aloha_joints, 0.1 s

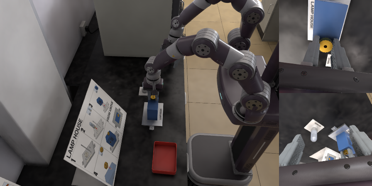R joints 6 -7 46 99 31 36 -86, 417 -160 186, 19 28 -94, -82 57 0, 94. L joints -18 34 19 84 0 43 -75, 487 53 119, 0 0 -100, 100 -5 0, 26. Torso joints 714. Base. Camera 438 856 1047, 10 -66 -74, -99 -10 -4
[-0.308, 0.590, 0.338, 1.459, 0.002, 0.753, -1.315, 0.28, 0.107, -0.120, 0.806, 1.730, 0.540, 0.622, -1.496, 1.00, 0.714, 0.000, 0.000, 0.000]

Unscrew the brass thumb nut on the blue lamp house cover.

[-0.309, 0.588, 0.341, 1.459, 0.003, 0.753, -0.790, 0.00, 0.108, -0.120, 0.807, 1.731, 0.541, 0.622, -1.497, 1.00, 0.714, 0.000, 0.000, 0.000]
